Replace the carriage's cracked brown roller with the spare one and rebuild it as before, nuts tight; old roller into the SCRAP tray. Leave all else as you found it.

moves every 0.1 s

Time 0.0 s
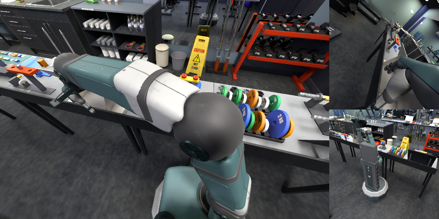C553 R414598330500600499415500553096t515488623i521606624m504606625e516540272 E511553

hold
R500498500
R500493500e500493500
R500486500e500484500
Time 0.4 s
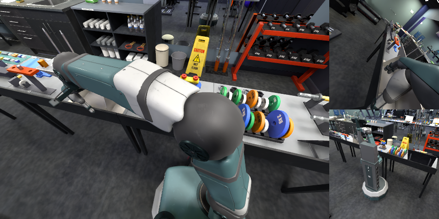C553 R414598330500600499415500553096t515488623i521606624m504606625e516541272 E511553

R501479500e500478500
R501474500e500478500
R500473500e500479500
R500476500e500479500
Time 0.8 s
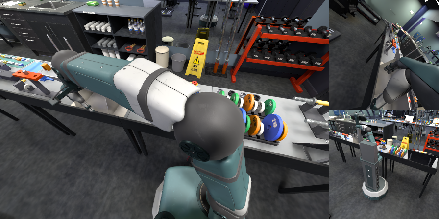C553 R414596330500600499415500553096t515488623i521606624m504606625e516541272 E511553

R500479500e500479500
R500479500e500479500
R500479500e500479500
R500479500e500479500
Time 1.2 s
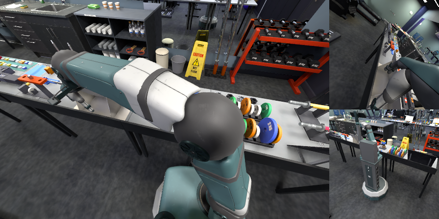C553 R414596330500600499415500553096t515488623i521606624m504606625e516541272 E511553

R500480500e500479500
R500480500e500479500
R500480500e500479500
R501482500e500479500
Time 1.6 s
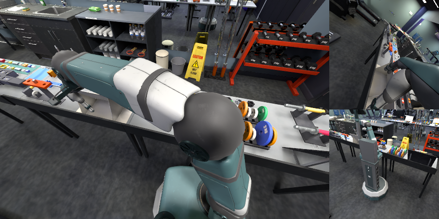C553 R414597330500600499415500553096t515488623i521606624m504606625e516541272 E511553

R501488500e500482500
hold
hold
hold
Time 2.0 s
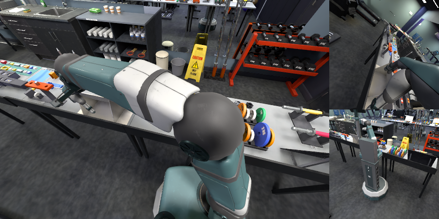C553 R414598330500600499415500553096t515488623i521606624m504606625e516539272 E511553

hold
hold
B500500499
B500500495
B500500487
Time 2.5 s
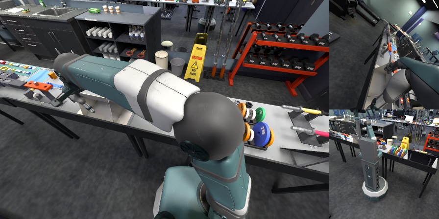C553 R414598330500600499415500553096t515488623i521606624m504606625e516540272 E511553

B500500478
B500500470
B500500462
R501500501 B500500454
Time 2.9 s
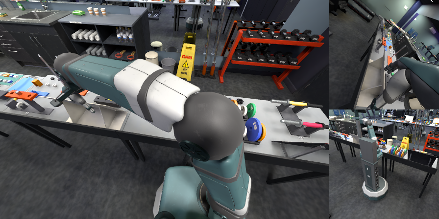C553 R414598330500600499415500553096t515488623i521606624m504606625e515540271 E511553

B500500448
B500500441
B500500436
B500500431
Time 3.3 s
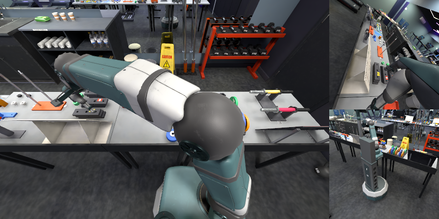C553 R414598330500600500415500553096t515488623i521606624m504606625e515540271 E511553

B500500426
R501499501 B500500422
B500500419
B500500418
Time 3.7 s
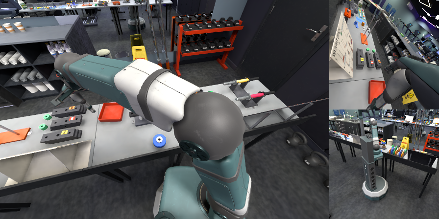C553 R414598331500600500415500553096t515488623i521606624m504606625e515540271 E511553

B500500416
B500500415
B500500415
B500500416
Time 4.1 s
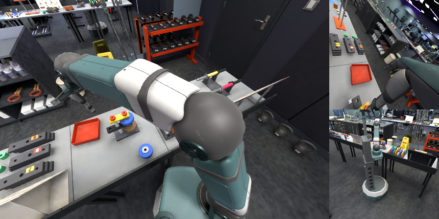C553 R414598330500600500415500553096t515488623i521606624m504606625e515540271 E511553

B500500419
B500500422
B500500425
B500500429
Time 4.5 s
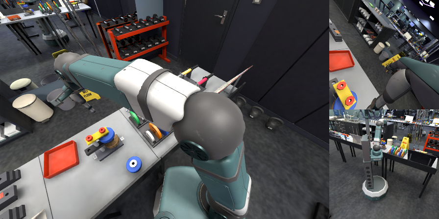C553 R414598330500600500415500553096t515488623i521606624m504606625e515540271 E511553

B500500435
B500500440
R500500500 B500500446
R500500499 B500500453
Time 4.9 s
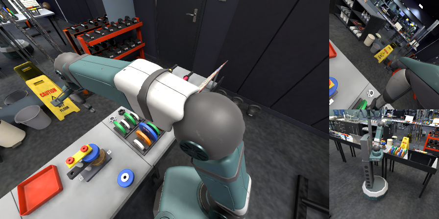C553 R414598330500600499415500553096t515488623i521606624m504606625e515540271 E511553

B500500461
B500500469
B500500476
R500500500 B500500485
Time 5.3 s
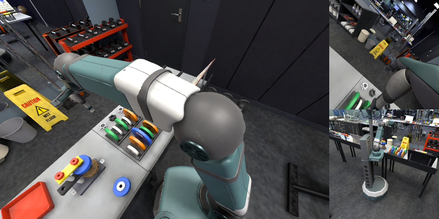C553 R414598330500600499415500553096t515488623i521606624m504606625e516540272 E511553

R499500499 B500500493
B494500499
B483500500
B469500500
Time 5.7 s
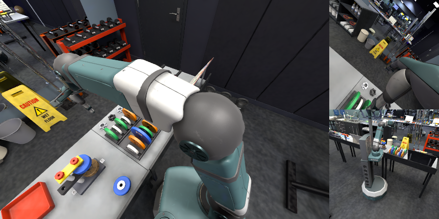C553 R413598330500600499415500553096t515488623i521606624m504606625e516540273 E511553

B456500500
B446500501
B440500501
B438500500
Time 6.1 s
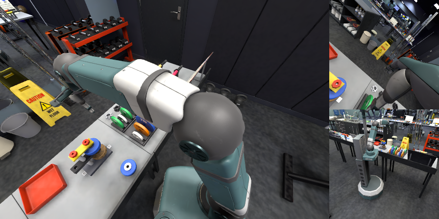C553 R414598330500600499415500553096t515488623i521606624m504606625e516540275 E511553

B439500500
B443500500
B452500500
B463500500
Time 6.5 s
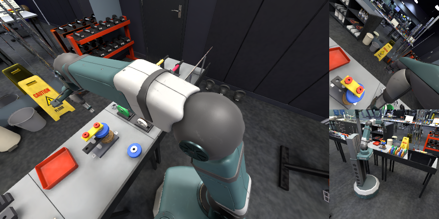C553 R414598330500600500415500553096t515488623i521606624m504606625e516540275 E511553

B476500500
R501500502
B499500506
B501500517
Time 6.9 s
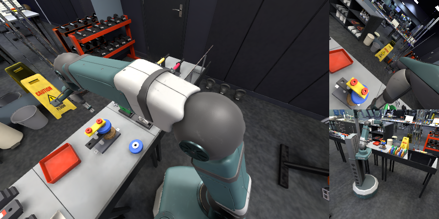C553 R414598330500600499415500553096t515488623i521606624m504606625e516540271 E511553

B500500530
R498499496 B500500542
B500500552
B500500560
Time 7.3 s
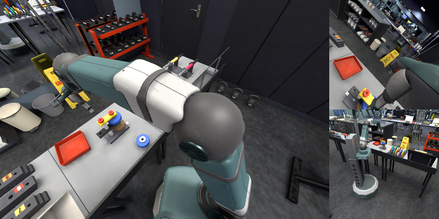C553 R413598330500600499415500553096t515488623i521606624m504606625e516540272 E511553

B500500568
R500500499 B500500574
R500500499 B500500577
B500500578
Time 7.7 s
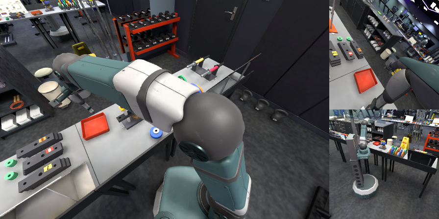C553 R413598329500600499415500553096t515488623i521606624m504606625e517540273 E511553

B500500578
B500500576
B500500572
B500500565
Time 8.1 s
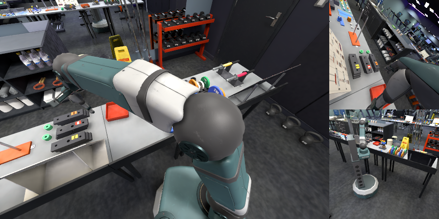C553 R413598329500600499415500553096t515488623i521606624m504606625e517540273 E511553

B500500557
B500500547
R501500501 B500500537
B500500525
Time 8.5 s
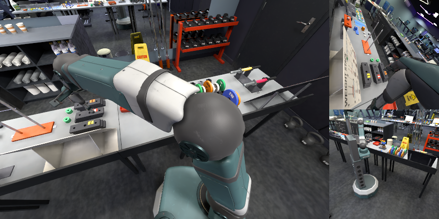C553 R414598330500600499415500553096t515488623i521606624m504606625e516540272 E511553

B500500513
R501500501
hold
hold
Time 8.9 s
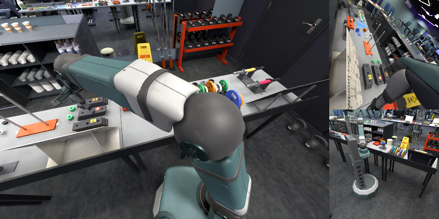C553 R414598330500600499415500553096t515488623i521606624m504606625e516540272 E511553

hold
hold
Ri499500500m500491500
Ri497500500m500470494
Ri495500500m501448474
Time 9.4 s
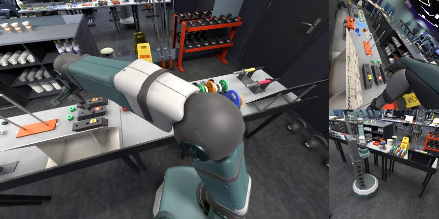C553 R414598330500600499415500553091t515488623i519606624m504583622e516540272 E511553

Ri495500500m502451454
Rm501472458
hold
hold
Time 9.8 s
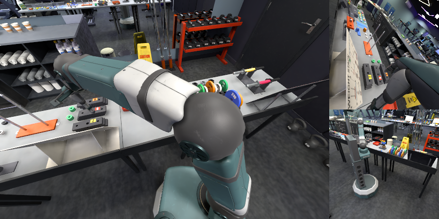C553 R414598330500600499415500553072t515488623i515605624m506544575e516540272 E511553

hold
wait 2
R506502509500502500500t500504501i500492501
R513505520500504500500t500511502i500483502
R521508532500507500500t500514501i500484501
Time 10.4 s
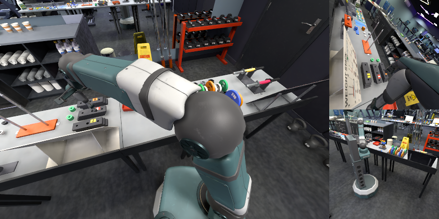C553 R416599334500600499417500556062t515493624i515596625m506544575e516540273 E511553

R527510540500509500500t500512500i500487500
R532512543500510500500t500510500i500489500
R534512543500509500500t500511500i500490500
R536511542501509500500t500512500i500495500
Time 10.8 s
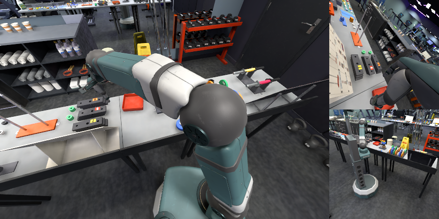C553 R428604351499600499425500566039t515508625i515580625m506544575e519540277 E511553

R538512541500510500500t500500499i500499500
R539511540500510500500t500511499i501486498m501500498
R540511538500509500500t500502500i500498500m501500500
R542511536501509500500t500504500
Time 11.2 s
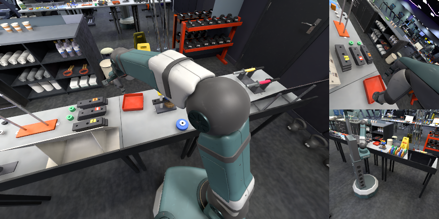C553 R444609367499600499436500576025t515517624i516571625m506544574e523540282 E511553

R543512535500509500500m500500501
R544511534500510500500
R545512532500510500500
R547512530500509499500
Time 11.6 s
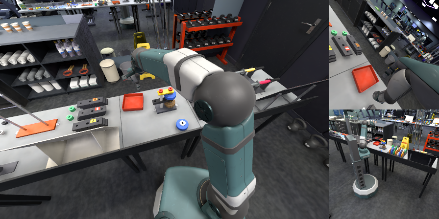C553 R462614381499600499447500585027t515518624i515576625m507544574e527541286 E511553

R548511528501509499500
R549511527501510500500
R550512525500510500500
R550512523500509500500
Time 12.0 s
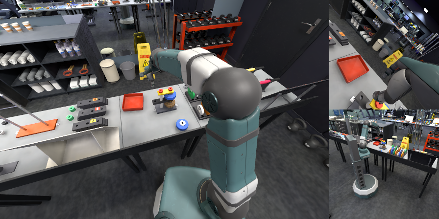C553 R481619392499600500460500592027t515518624i515576625m507544574e531541290 E511553

R551511521500509499500
R552511519500510500500
R551511517500509500500
R542509513500507500500
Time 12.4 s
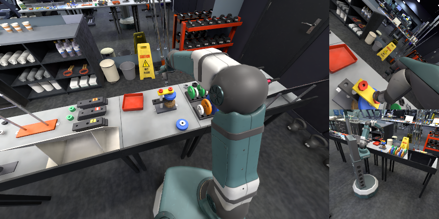C553 R502624400500600500473500596027t515518624i515576625m507544574e537542293 E511553

R532506509501505500500
R518503505500503500500
R507501502500501500500
hold
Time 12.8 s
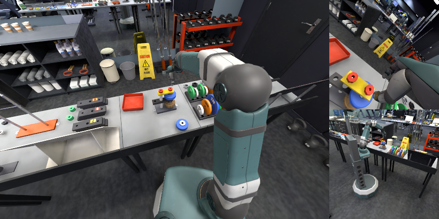C553 R510626403500600500478500598027t515518624i515576625m507544574e539543295 E511553

R501500500
hold
R501504500500501501500
R500508499499504503500
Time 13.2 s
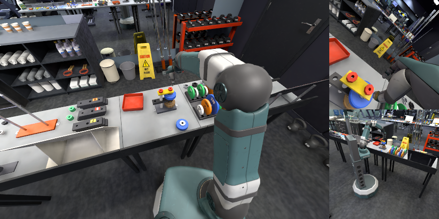C553 R511626403499600500479500598027t515518624i515576625m507544574e539543295 E511553

R500510499499508506500
R501509500499512509500
R502510500499514510500
R502512500499514510500
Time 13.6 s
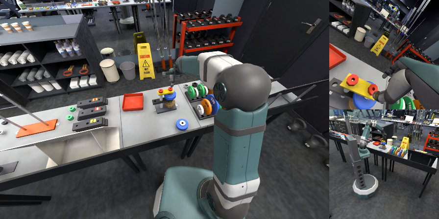C553 R511630403488599499495500600027t515518624i515576625m507544574e539543296 E511553

R501511500500513510500
R501510499501513510500
R501512499501509507500
R501516499
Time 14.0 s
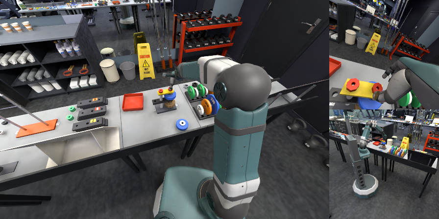C553 R510635403475597503512500599027t515518624i515576625m507544574e539543296 E511553

R500517500
R500514500500500500500
R500508500
hold
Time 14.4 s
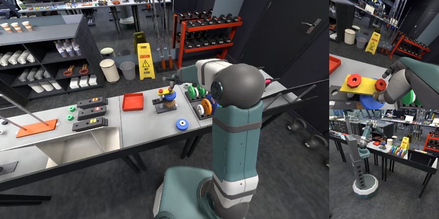C553 R510641403475597503512500599027t515518624i515576625m507544574e539545298 E511553

hold
Rt500505500i500495500
hold
Rt500505500i500495500
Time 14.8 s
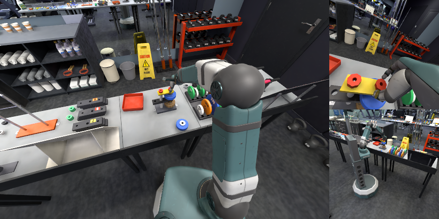C553 R510641403475597503512500599021t515521624i515572625m507544574e539545298 E511553

Rt500504500i500495500
Rt500499500i500495500
Ri500495500
Ri500495500
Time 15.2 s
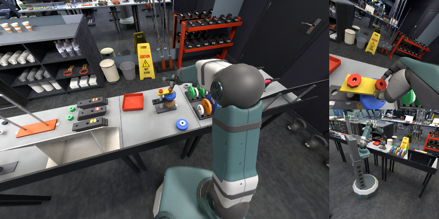C553 R510641403475597503512500599019t515521624i515566626m507544574e539545298 E511553

Ri500495500
Rt500505500i500495499
Rt501516497i502486495m500500497
Rt502526493i504476490
Rt502528491i505473489m500500497
Rt502529491i505473489m500500497
Rt502528491m500500497
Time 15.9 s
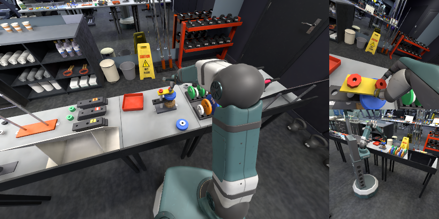C553 R510641403475597503512500599015t516524624i515563625m507544571e539545298 E511553

Rm500500497
Rt501525492i504475490m500500497
Rt500517495i503482494m500500497
R500499500500499499500t500515496i503484495m500500497
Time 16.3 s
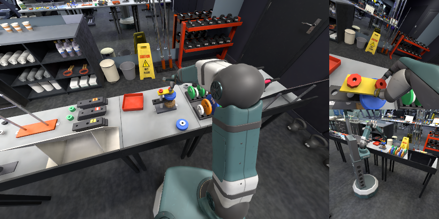C553 R510641403475597503512500599015t515524624i515564625m507544567e539545298 E511553

R500499500500495496500t501516496m500500497
R499499500500490492500t501517496i503483495m500500497
R498499500500487490500i503482494m500501498
R498499500500486490500t501520495i503480493
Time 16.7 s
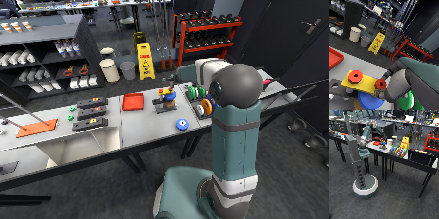C553 R510641403484599501500499600015t515524624i516564625m507544563e539545299 E511553

R498499500500486490500t502522494i503478492
R498499500501487490500t502524493i504476491
R498499500501487491500t502527492i504473489
R498500499502487491500t503528491i503473488
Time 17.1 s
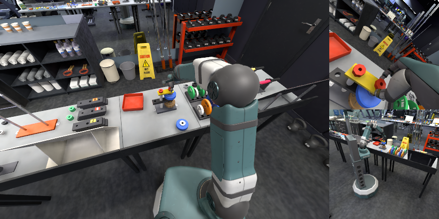C553 R510641403498600500480500598014t513524624i521563626m507545563e538546300 E511553

R498500499502486491500
R499500499503486491500t507528491
R500500499503487491500
R500500499503488492500
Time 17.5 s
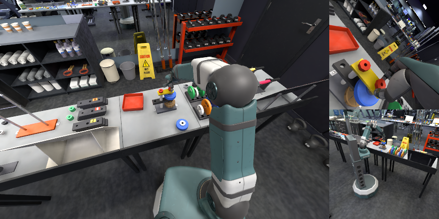C553 R510641403511599505461500592015t517524624i515563625m507545563e537546300 E511553

R500500499502492495500
R500500499501497498500
hold
hold
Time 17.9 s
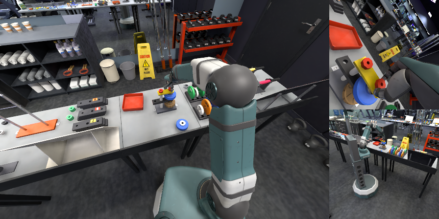C553 R510641403516598508454500589014t517524624i515563625m507545563e537546300 E511553

R500500499502495497500t501528491i505474489
R500500498505489493500
R499500498506487491500
R500500498506487491500
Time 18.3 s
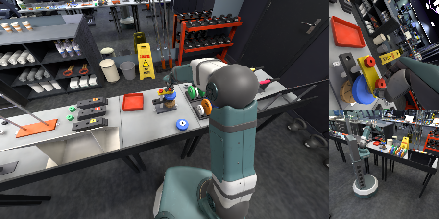C553 R510641403522596515444500583014t517525624i515563625m507545563e537545299 E511553

R500500498507487491500
R500501498508486491500
R500501497509486490500
R500501497510487491500
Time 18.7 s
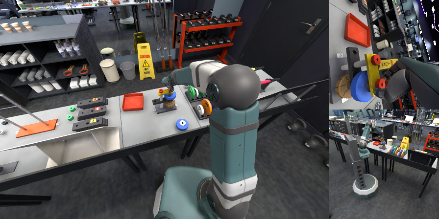C553 R509641402531590531429500570014t517525624i515563625m507545563e536544297 E511553

R500501498509490492500
R501501498507492494500t500527491
R501501498507493494500
R501501499507494495500
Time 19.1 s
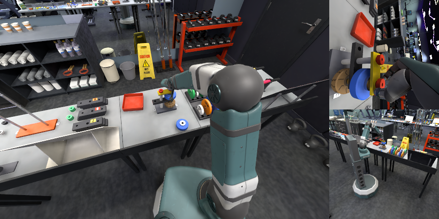C553 R509641402534582546420500560014t517525624i515563625m507545563e536543295 E511553

R501500499504496497500
hold
hold
R502498499496504504500t500520494i504479492
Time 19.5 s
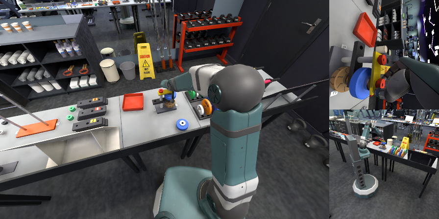C553 R509641402535580550418500557014t517525624i515563625m507545563e536543295 E511553

R502496499492508507500t500507498i501493498
R502496499491509507500t500499500i499501500
R502497500493508506500t500496500i499502500
R501498501494508506500t501494500i500503499
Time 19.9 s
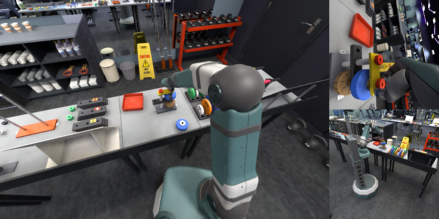C553 R509640401532587537425500566017t516524624i515567626m507545563e536543295 E511553

R501499501494508506500t500491500i501510499m500499505
R501499501494508506500t499494500i500511499m500498507
R501499501495508505500t499497500i500507500m500498507
R501499502496507505500i500501500m499500506
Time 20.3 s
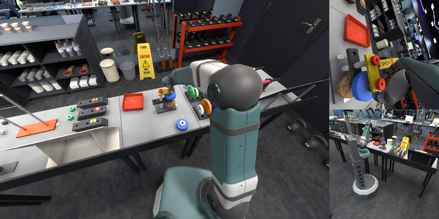C553 R509640401528592526433500574028t516517624i515578625m507543569e536544297 E511553

R501499501496508505500
R501499501494511507500m500501503
R501499502494513509500
R502500502494515510500m500500501
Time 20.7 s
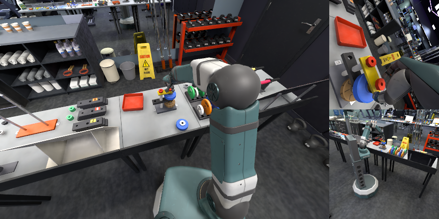C553 R509640402521597514445500584029t516517624i515577625m506544574e537545298 E511553

R502500502494515510500
R502499502495515510500
R503499501496515510500
R503499501497515510500
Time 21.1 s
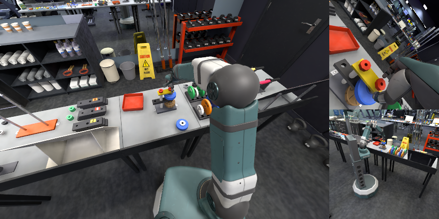C553 R510640402508600503465500594028t516517624i515577625m506543574e537546299 E511553

R502500501497513509500
R501500500498508506500
R501500500
hold
